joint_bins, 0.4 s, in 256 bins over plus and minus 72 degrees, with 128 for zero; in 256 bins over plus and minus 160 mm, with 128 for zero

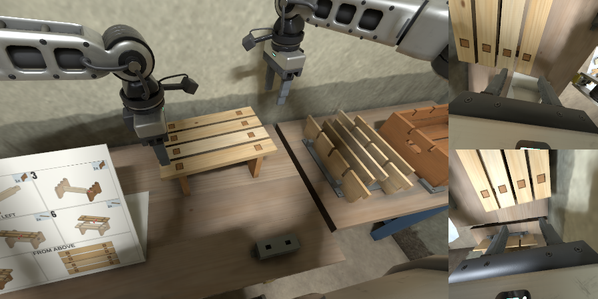R joints 93 40 -92 75 -87 91 121, 536 -248 229, -1 0 -100, 100 8 -1, 63. L joints 103 23 -108 101 -80 76 -11, 421 60 202, 0 0 -100, -100 -8 0, 63. Torso joints 465. Base. Head -12 50. Camera 115 -16 534, 63 -13 -77, -21 -98 0

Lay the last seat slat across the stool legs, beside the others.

done
